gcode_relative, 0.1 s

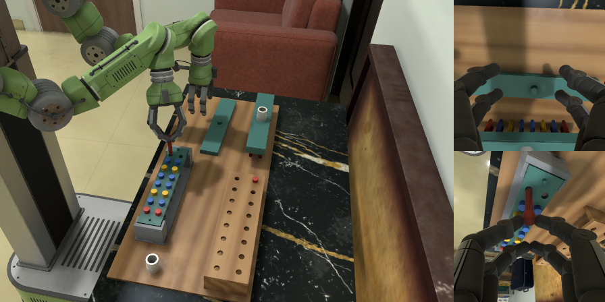R 391 -5 869, 18 -39 -90, 91 41 1, 11, tips 18 -13 146, 18 14 146, -18 7 144, -18 -7 144. L 426 223 823, 0 0 -100, 0 100 0, 71, tips 18 43 146, 18 -43 146, -18 -43 146, -18 43 146. Base. Camera 668 -792 1597, -11 72 -69, 98 18 4

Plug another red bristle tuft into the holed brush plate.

T1 G91 G1 X0.0 Y0.1 Z-7.7 A0.0 B0.0 C0.0 S0.0
T2 G91 G1 X0.0 Y0.0 Z0.0 A0.0 B0.0 C0.0 S71.0
